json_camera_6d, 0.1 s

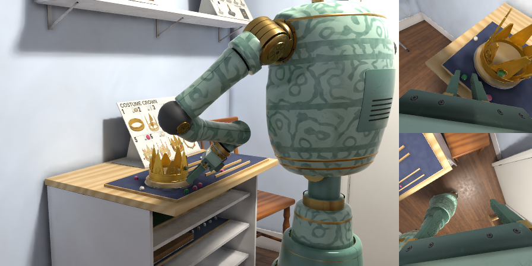R 485 -238 1822, 0 99 17, 74 -11 66, 110. L -29 148 1387, -71 69 15, 5 -16 99, 25. Base. Camera 438, 0 -99 -17
{"right": {"position": [0.485, -0.238, 1.822], "rotation": [-0.671, -0.124, 0.731, 0.741, -0.111, 0.662], "gripper": 0.110}, "left": {"position": [-0.029, 0.148, 1.387], "rotation": [-0.707, -0.703, -0.079, 0.050, -0.161, 0.986], "gripper": 0.025}, "base": [0.000, 0.000, 0.000]}

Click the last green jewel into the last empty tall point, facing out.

{"right": {"position": [0.485, -0.238, 1.822], "rotation": [-0.671, -0.125, 0.730, 0.741, -0.111, 0.662], "gripper": 0.110}, "left": {"position": [-0.035, 0.161, 1.391], "rotation": [-0.701, -0.708, -0.087, 0.050, -0.171, 0.984], "gripper": 0.025}, "base": [0.000, 0.000, 0.000]}
